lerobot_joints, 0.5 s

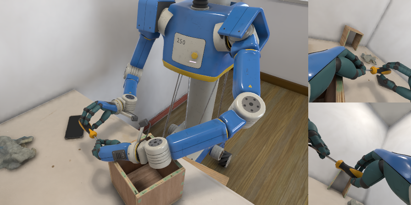R joints 11 19 -34 102 -83 -44 101, 632 -113 858, 94 -2 -33, 33 -11 94, 29, tips 15 22 124, 24 65 125, 7 66 126. L joints 54 38 -55 65 137 -37 -4, 670 1 859, -28 -88 -38, -95 31 -2, 0, tips 15 -42 124, 23 -49 124, 6 -53 126. Torso joints 517. Base. Camera 1004 483 1443, -64 -49 -59, -61 79 0
{"right_j1.pos": 11.2, "right_j2.pos": 19.0, "right_j3.pos": -34.3, "right_j4.pos": 101.9, "right_j5.pos": -83.3, "right_j6.pos": -44.3, "right_j7.pos": 100.6, "right_grip.pos": 30, "right_thumb_x.pos": 15.0, "right_thumb_y.pos": 21.6, "right_thumb_z.pos": 124.3, "right_index_x.pos": 24.1, "right_index_y.pos": 64.9, "right_index_z.pos": 125.4, "right_middle_x.pos": 6.5, "right_middle_y.pos": 65.7, "right_middle_z.pos": 125.5, "left_j1.pos": 53.9, "left_j2.pos": 37.7, "left_j3.pos": -54.9, "left_j4.pos": 65.1, "left_j5.pos": 136.7, "left_j6.pos": -36.6, "left_j7.pos": -3.8, "left_grip.pos": 0, "left_thumb_x.pos": 15.4, "left_thumb_y.pos": -42.2, "left_thumb_z.pos": 123.7, "left_index_x.pos": 22.8, "left_index_y.pos": -49.2, "left_index_z.pos": 124.2, "left_middle_x.pos": 5.7, "left_middle_y.pos": -53.3, "left_middle_z.pos": 125.6, "t1.pos": 517.0, "forward.pos": 0.0, "left.pos": 0.0, "turn_left.pos": 0.0}

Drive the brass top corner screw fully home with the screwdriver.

{"right_j1.pos": 11.4, "right_j2.pos": 18.2, "right_j3.pos": -33.3, "right_j4.pos": 103.1, "right_j5.pos": -77.6, "right_j6.pos": -43.3, "right_j7.pos": 95.7, "right_grip.pos": 11, "right_thumb_x.pos": 15.5, "right_thumb_y.pos": 31.4, "right_thumb_z.pos": 122.4, "right_index_x.pos": 22.8, "right_index_y.pos": 57.3, "right_index_z.pos": 124.2, "right_middle_x.pos": 6.1, "right_middle_y.pos": 58.6, "right_middle_z.pos": 123.8, "left_j1.pos": 52.7, "left_j2.pos": 36.4, "left_j3.pos": -53.6, "left_j4.pos": 63.4, "left_j5.pos": 138.2, "left_j6.pos": -38.0, "left_j7.pos": -5.0, "left_grip.pos": 4, "left_thumb_x.pos": 15.4, "left_thumb_y.pos": -36.7, "left_thumb_z.pos": 124.2, "left_index_x.pos": 23.9, "left_index_y.pos": -57.1, "left_index_z.pos": 125.6, "left_middle_x.pos": 6.7, "left_middle_y.pos": -57.6, "left_middle_z.pos": 125.0, "t1.pos": 516.5, "forward.pos": 0.0, "left.pos": -0.2, "turn_left.pos": 0.0}
